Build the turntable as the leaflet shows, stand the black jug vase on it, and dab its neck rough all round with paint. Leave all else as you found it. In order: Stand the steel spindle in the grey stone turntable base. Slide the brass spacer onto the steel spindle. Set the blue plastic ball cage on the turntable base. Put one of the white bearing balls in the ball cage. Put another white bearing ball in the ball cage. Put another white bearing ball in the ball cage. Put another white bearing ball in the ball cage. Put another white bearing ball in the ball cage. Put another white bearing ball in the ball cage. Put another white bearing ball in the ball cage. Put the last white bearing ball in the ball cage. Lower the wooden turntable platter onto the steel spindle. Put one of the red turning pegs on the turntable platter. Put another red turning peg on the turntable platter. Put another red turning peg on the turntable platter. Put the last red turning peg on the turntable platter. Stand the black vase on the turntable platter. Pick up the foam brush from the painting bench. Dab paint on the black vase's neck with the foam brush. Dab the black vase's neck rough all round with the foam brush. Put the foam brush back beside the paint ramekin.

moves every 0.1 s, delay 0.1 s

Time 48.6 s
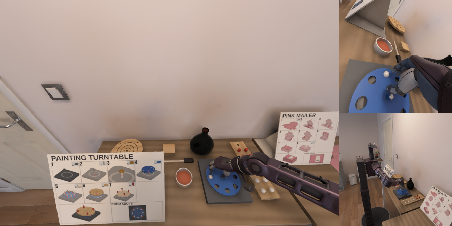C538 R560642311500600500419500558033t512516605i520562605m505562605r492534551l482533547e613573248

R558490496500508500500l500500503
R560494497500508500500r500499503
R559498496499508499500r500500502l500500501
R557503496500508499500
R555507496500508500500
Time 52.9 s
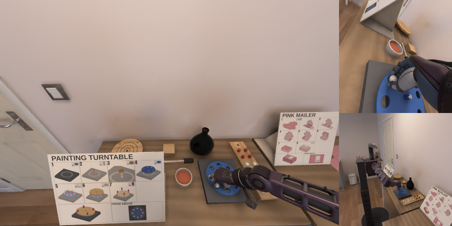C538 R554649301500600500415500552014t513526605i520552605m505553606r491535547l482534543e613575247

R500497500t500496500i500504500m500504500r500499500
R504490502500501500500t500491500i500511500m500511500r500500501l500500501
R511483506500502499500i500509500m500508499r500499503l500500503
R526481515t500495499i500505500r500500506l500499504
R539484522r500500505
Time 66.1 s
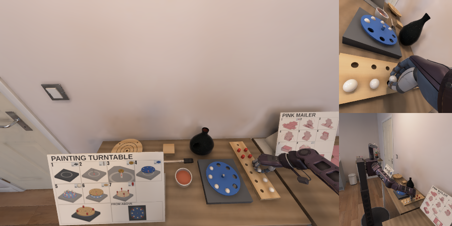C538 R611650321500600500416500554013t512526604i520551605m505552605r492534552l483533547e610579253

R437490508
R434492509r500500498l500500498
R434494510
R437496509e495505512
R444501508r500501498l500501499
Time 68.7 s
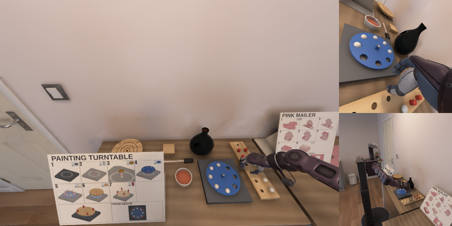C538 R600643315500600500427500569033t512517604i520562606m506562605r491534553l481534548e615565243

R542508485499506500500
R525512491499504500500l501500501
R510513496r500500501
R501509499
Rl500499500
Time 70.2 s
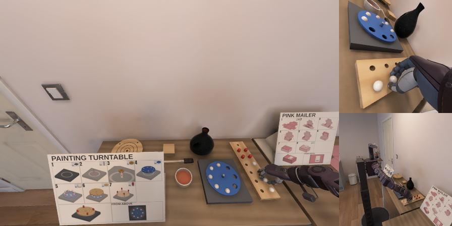C538 R616654309500600499433500574016t512524605i520552606m506554606r492534555l482533550e614571244

Rt501503499i499496499m500497499
R498499500t501507498i499492498m499493498r500500498l501500499
R494491501t501512496i498489497m499490496l501500498
R488483503500502500500t501514496i498491497r500500498
R472482506501505500500t501515495m500493497r500500498l501500498
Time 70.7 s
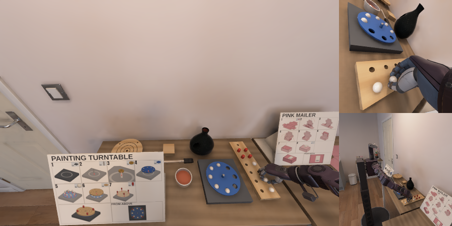C538 R613651310500600499434500575013t513525604i520549605m505552605r492534553l482533548e615568243

R456487507500508500500i499493498r500500498l501500498
R446490503500509500500r500500498
R445491498500509500500r500500498l500500498
R452493491500509500500
R459496488500508501500r500500498l500500498
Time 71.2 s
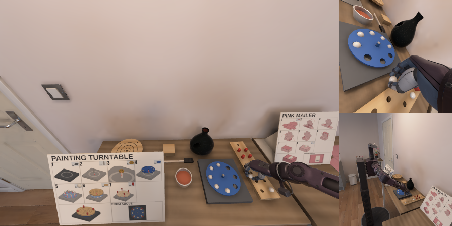C538 R590646310501600499445501584013t513526604i520549606m505552605r492534551l483533545e616561241

R465498486500507501500
R468502484500506501500r500501498l500501499
R471507483500505500500
R480509488500504500500
R490510494
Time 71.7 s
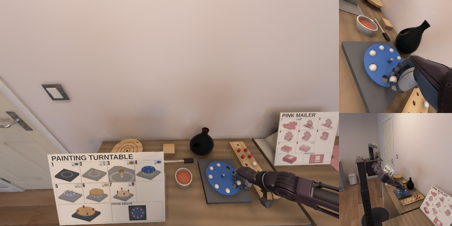C538 R575647302500600500453500588013t513526604i520549606m505552605r492535548l482534544e616561240

R497508498i498492497r500501499l500501499
hold
hold
hold
R499500500500499500500t500509498i499495499m500496499
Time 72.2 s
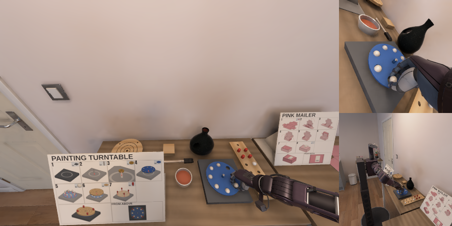C538 R575649302500600500454500589013t512525604i520549605m505552605r492536548l482535543e616562240

R500499500500498500500t500502500i500499500m500499500
Rt500498500i500502500m500502500
R500497501t500497500i500504500m500504500
R502491503501504500500t501493499i500511499m500508499r500499501l500500501
R507486506501510500500t501492500i500512500m500508500r500499504l501498502
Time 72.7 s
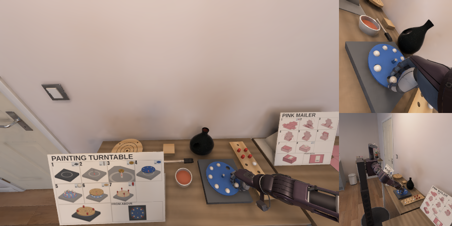C538 R575648302500600500454500589022t512521604i520554606m505557605r492535548l482535543e616561240

R517489512500519500500t500495500i500508500r500499503l500499504
R525494519500526500500l500499503
R530497522500530500500r500498503
R531497523500530499500l500500501
R531497523500530499500l500500501
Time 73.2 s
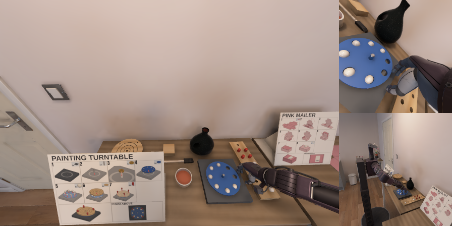C538 R588644311500600500496500600033t512516604i520562606m505562605r492533553l482533547e616561241

R531497523500531500500r500501503l500500503
R531498523500531500500
R531498523500530499500
R530497523500530499500
R529498521500529499500e494518518
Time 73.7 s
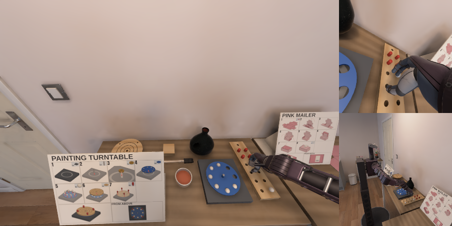C538 R605643323500600500548501588033t512516604i520562606m505562605r492534556l482533550e614569245

R526503519500526499500
R521507516501521499500
R513512509500514500500
R506512505500507499500
R502508501500502499500
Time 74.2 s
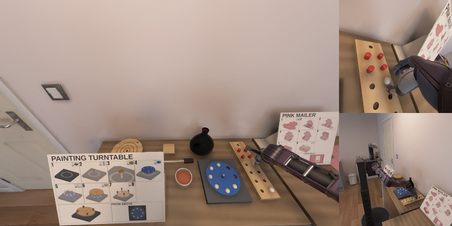C538 R614647330499600500574501567033t512516604i520562606m505562605r492534556l482533550e611578252

hold
hold
hold
R498505500t500505500i500494500m500495500
R498510500
R498514500t500505500i500494500m500495500
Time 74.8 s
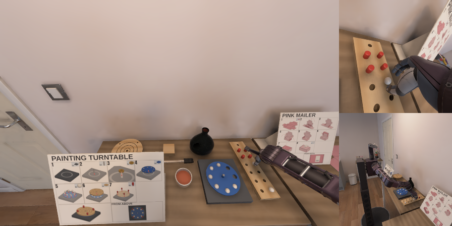C538 R614650330500600500574500567028t512519604i520559606m505560605r492534556l482533550e610579253

R499513500t500504500i500494500m500495500
R499508500t500504500i500494500m500495500
Rt500504500i500494500m500495500
Rt500504500i500499500m500494500
Rt500502500m500499499
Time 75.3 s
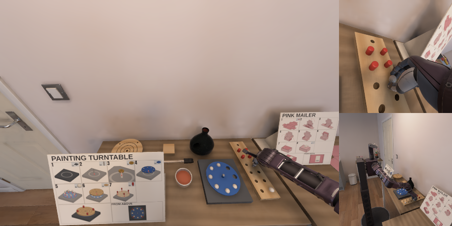C538 R614654330500600500574500567016t512524605i521552606m505553606r492534556l482533550e609581254

Rt501505498i499494498m500497498r500500499
R497499499t501510497i498491497m500495497r500500498l501500498
R491491498500497500500r500500497
R482483496500493500500
R463483493500486500500i499493498r500500498l500500498
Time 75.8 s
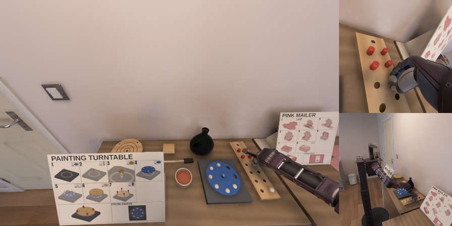C538 R612652330500600500572500569014t512525604i520551605m505552605r492534553l482533548e610579252

R446488490500480500500t501510497r500500498
R436491489500476500500t501511497m500495498r500500498l500500498
R436492489500476500500t501513496i499492498m500494498r500500498l500500498
R443496490500479500500t502514496r500500498
R454501491500483500500i498492497r499500498l500501498
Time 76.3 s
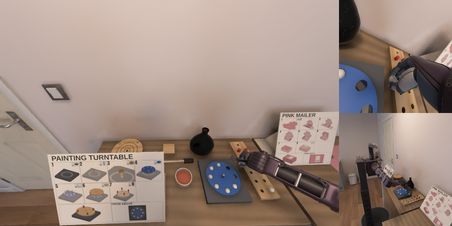C538 R585646325501600500543500590013t512525604i521551606m505552605r492534550l482533545e611579251

R471506495500489501500r499500498
R486510498500495501500r500501498
R495508499
R498503499500499500500
hold
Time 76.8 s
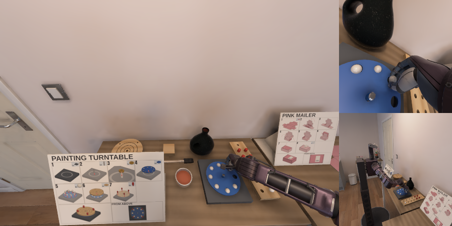C538 R574649323500600500530500595013t512525604i520551605m506552605r492534548l482534544e610582252

hold
R500500500500499500500t501511497i499494498m499495498r500501499l500501499
R500499500500498500500t500504499i500498499m500498499r500501500l500501500
Rt500499500i500501500m500501500r500499500l500500501
R500497500t500497500i500503500m501503500r500499500l500499501
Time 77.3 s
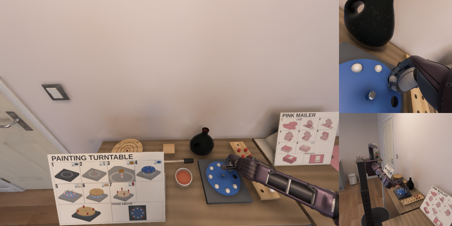C538 R575649323500600500528500596014t512525604i520551605m505552605r492535548l482535543e610582252

R504491497500501500500t500495500i500505500m500505500l500499500
R512485492500502500500t500491500i500512500m500511500r500500503l500500501
R528487483t500494500i500509500m500508500l500500501
R543493475i499505500r500500506l501499505
R550496470
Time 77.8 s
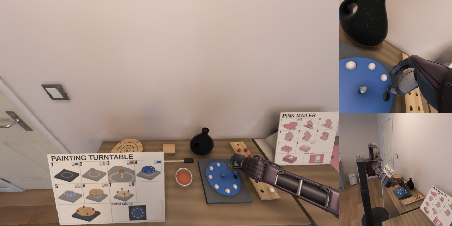C538 R583645318500600500530500595033t512516604i520562606m506562605r492534550l482534545e614570245

R552496468l500500503
R552496469r499500502l500500501
R550497471l500500501
R542502475
R532508480
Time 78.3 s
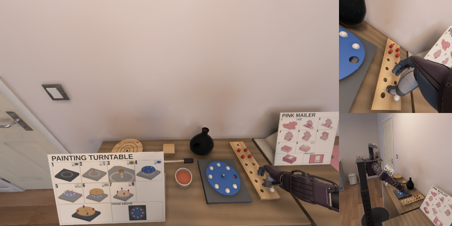C538 R610644303500600500530500595034t512516604i519563606m506563605r491534555l482533549e616550236

R518511489
R507512495
hold
hold
R499500501
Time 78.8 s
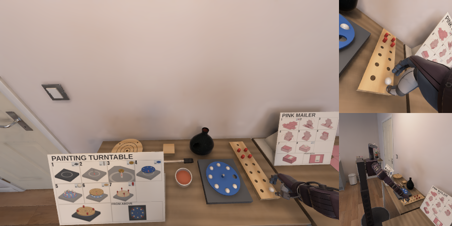C538 R616648299500600500530500595034t512516604i519563606m506563605r491534555l482533550e616551235

hold
hold
hold
R498505500t501505500i500494500m500495500
R498511500
R498514500t500505500i500494500m500495500
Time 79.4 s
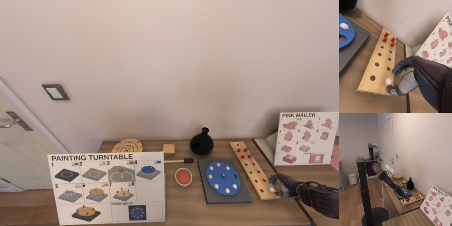C538 R616650299500600500530500595029t512518604i519560606m506560605r491534555l482533550e616553236

R499513500t500504500i500494500m500495500
R499508500t500504500i500494500m500495500
Rt500504500i500494500m500495500
Rt500504500i500499499m500495500
Rt500504500i500500499m499500500
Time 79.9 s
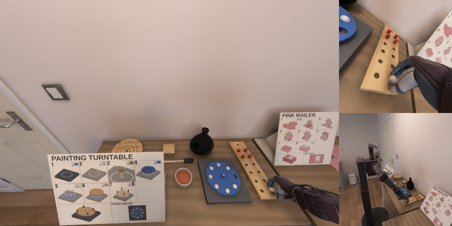C538 R616654299500600500530500595016t513524605i520552606m506553606r491534555l482533550e616556237

R499500500t500503499i500496499m500498499
R498499501t501508498i499492499m500496498r500500498l500500499
R493491503t501510497i499491498m500494498l500500498
R483484506t501511497m499494498r500500497l501500498
R466483513t501512497l501501498
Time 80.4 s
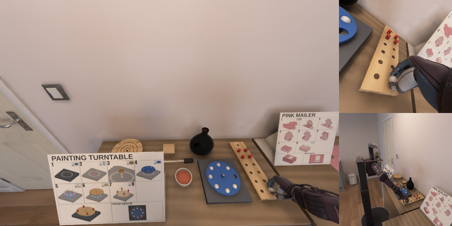C538 R614652300500600500530500595014t513525605i520550606m506552605r491534553l482533548e616555236

R449488519t501512496r500500498l501501498
R440492522t501513496i499493498m500495498r500500498l500500498
R440493522t502515496i499492498m500494498r500500498l500500498
R447496519t502515495i498491497m500493497r500500498
R457500515r500501498l500500498
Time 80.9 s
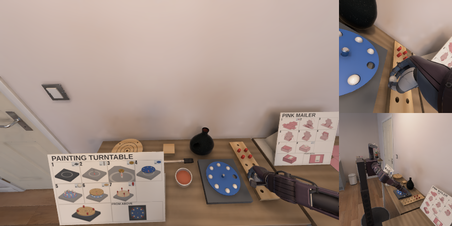C538 R588646309500600500530500595013t512526604i521550606m505552605r491534550l482534545e615566242

R473506509r500501498
R487509505t502515495l500501498
R496508501
Rr500501499
hold
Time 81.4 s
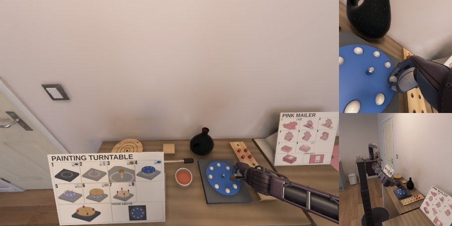C538 R579650312500600500530500595013t512525604i520550606m505552605r492535548l482535543e613574246

hold
Rt501508498i499496499m500497499
R500499500500498500500t500501500i500499500m500499500r500499500
Rt500498500i500502500m500502500
R498497500t500496500i500504500m500504500
R493487502499503501500t500494499i500509499m500507499r500500502l500500501
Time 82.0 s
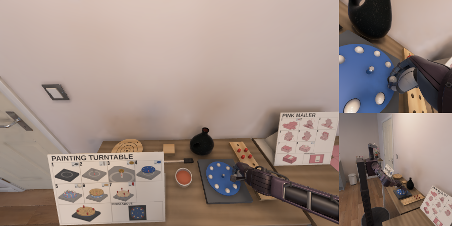C538 R579649312500600500528500596017t512523605i520552606m505553605r492535547l482535543e614573246

R485477505497506503500t500496500m500505500r500499503l500498504e499496508
R468474512493510507500t500499500i500504499l500499503
R452478519490514512500i500501500r500500505l501498503
R441485523488516515500r500500504l501499504e477532545
R437492524487517516500e472522554
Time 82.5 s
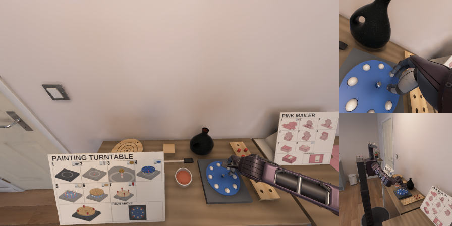C538 R564639318486599491543514589027t512520604i520559605m505559605r492534552l482533547e608581258

R436497524487516515500r500500502e470508557
R437500523488517515500i500499500e466501555
R436503523488517516500r500500501l500500501e463497551
R436505523488517516500e461493547
R437505522488517516500e459489543
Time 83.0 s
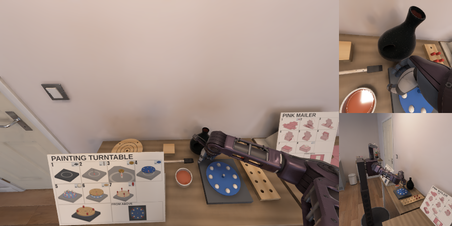C538 R531639329456587478558547567026t512520604i520558605m505559605r492534555l482532550e590582286

R437505522487518516500e457490538
R438505522488517516500e456499530
R437505522488517516500e453511523
R437505521488517516500e452517517
R436506520488517516500e449518513
